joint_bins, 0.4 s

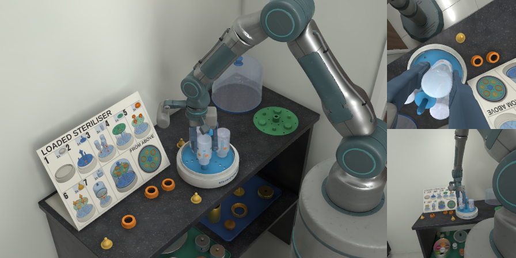R joints -8 32 113 1 35 59, 524 75 960, 0 1 -100, 78 62 0, 46. Torso joints 246. Base. Camera -221 1066 2101, 46 -60 -65, -80 -60 -1

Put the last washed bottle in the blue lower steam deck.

128 138 129 128 117 128 125 128 128 128 128
